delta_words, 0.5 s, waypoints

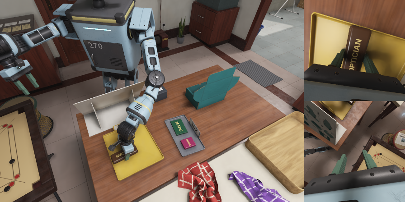R -580 531 591, 23 96 -18, -24 -13 -96, 50. L -169 897 438, -16 98 -10, -48 1 88, 55. Base. Camera 916, -1 73 69, 100 2 0

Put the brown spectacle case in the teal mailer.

R right 0 L right 2 up 40 away 3 close 9 B500500500
